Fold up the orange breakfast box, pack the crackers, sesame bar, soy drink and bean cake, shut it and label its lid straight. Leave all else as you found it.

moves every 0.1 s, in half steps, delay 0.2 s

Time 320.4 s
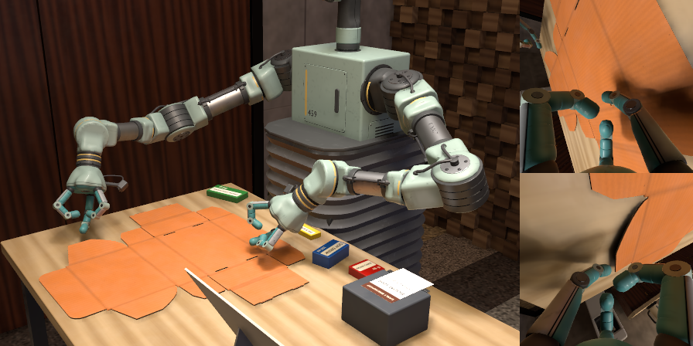C520 R392650584497584445497445416009t500500646i517509608m484510609e440607670 L496651566430570516564551558010t500500647i516490608m483490609e594597517

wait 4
L500498503
hold
hold
R503512500 L502514504
R504526495 L501528506
R506536492 L501536506
R507534488 L502534504
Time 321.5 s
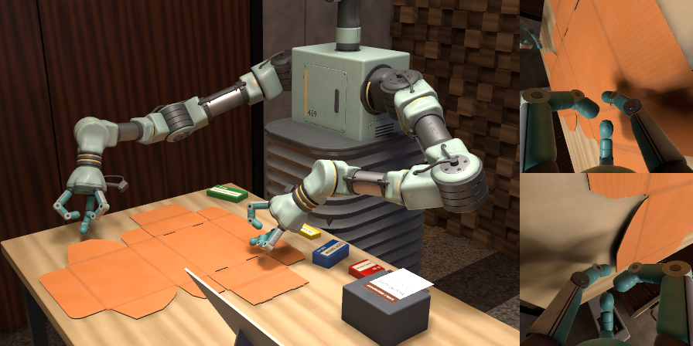C520 R392651584497584446495446416009t500500646i517509608m484510609e440607670 L496651566430570516564551558010t500500647i516490608m483490609e594597517

R511524480 L500532503
R517512472 L500528503
R521504468 L502520501
R519500467500498500500 L501516498
R519498467494494501500 L500512497498498499500
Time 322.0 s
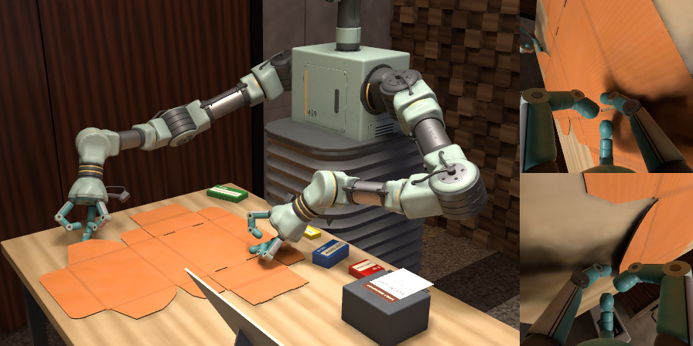C520 R394657581497584446495445416009t500500646i517509608m484510609e442610666 L496657566430569517564551558011t500498645i516490608m483490609e594601518

R516494470488488503500 Lt500507505
R516490477478480505500 Lt500509505
R512486484471474508500 Lt500510506
R511476493466474514500
R507468501464480520500t500501500 Lt500512507
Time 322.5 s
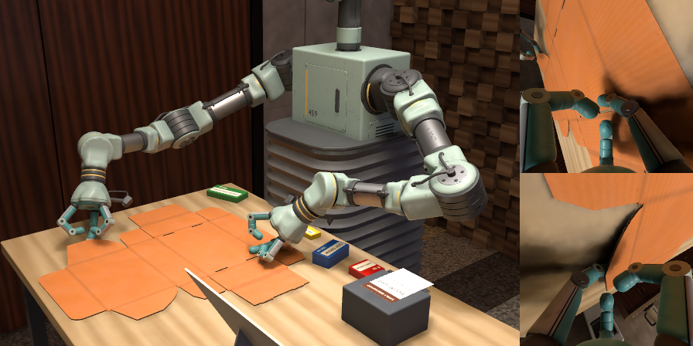C520 R397657575499581441500441419009t500500646i517509608m484510609e444610662 L496658567430569516564551558014t500493642i516490608m483490609e594602519

R508472503471488518500 Lt500513507
Lt500514508
Lt500515508
Lt500516509
Rt500502499 L501512498t500518509
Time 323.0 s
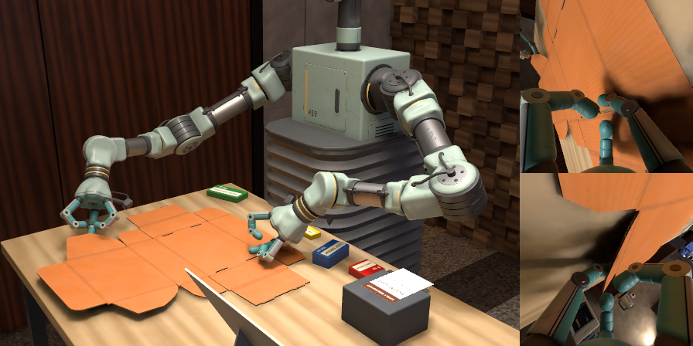C520 R399652573500568426516427433010t500499647i517509608m484510609e445617670 L496658567430569516564551558014t500494643i516490608m483490609e594602519

R502496501 Lt500519509
R502494501497498500500 Lt500519509
R505484504487494507500t500502499 Lt500520509
R508474506473490517500 Lt500521510
R511466509466486524500t500503499 Lt500522510
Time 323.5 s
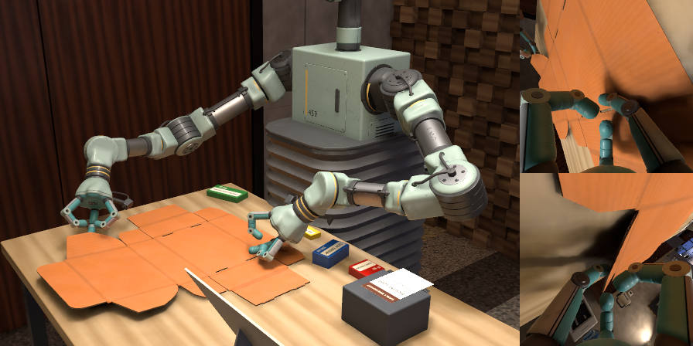C520 R399652573500566425517426435010t500499647i517509608m484510609e445618670 L496658566429569516563552558013t500495644i516490608m483490609e595602519

R511462512460484527500 Lt500523510
R513460513458482528500 Lt500524510
R513460516458482528500t500503498 Lt500525510
R516460515458480528500e526542518 Lt500526511
R516462518458478528500 Lt500526511
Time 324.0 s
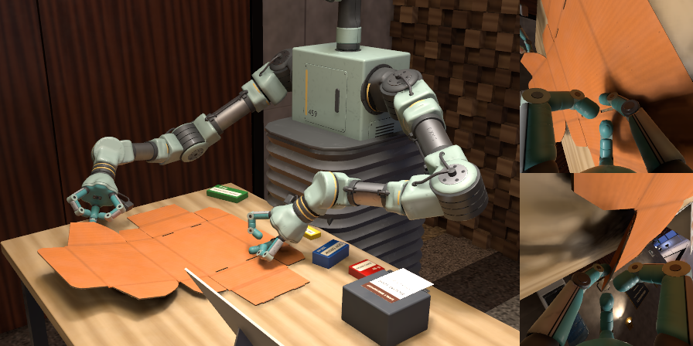C520 R400646574499550413533418453010t500500648i517509608m484510609e448625678 L496657566429569516563552557013t500496644i516490608m483490609e595602519

R518462517460476527500t500503498 Lt500527511
R519464518462472528500 Lt500528510
R519464518464472530500 Lt500528510
R521464519464472530500 Lt500529510
R524464522465472531500t500504497
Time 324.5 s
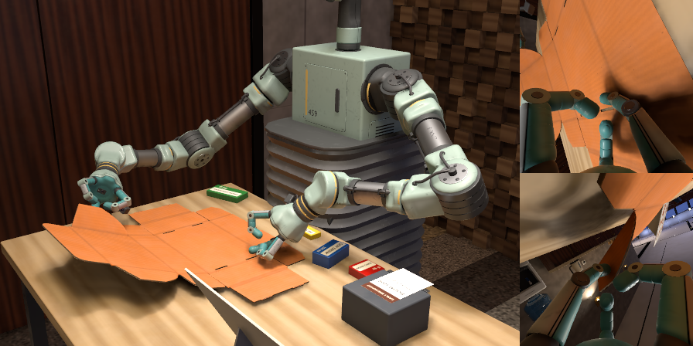C520 R404637577508523403555418485010t500499647i517509608m484510609e452631681 L496657566429568516563552557012t500497645i516490608m483490609e595602519

R525464523468472533500 Lt500529511
R527466524471472536500
R530464524473472537500 Lt500529511
R533466526474472538500 Lt500530511
R534468527476472540500t500503499
